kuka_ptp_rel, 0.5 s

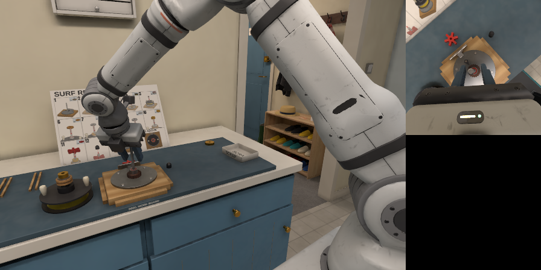R joints -34 33 96 -39 51 -80, 608 242 106, 38 -33 -87, -66 -75 0, 35. Torso joints 521. Camera -42 404 381, 80 -50 -31, -53 -85 -1

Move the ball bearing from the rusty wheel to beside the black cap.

PTP_REL {A1 -0.15, A2 2.41, A3 1.23, A4 -2.00, A5 -2.74, A6 3.20}
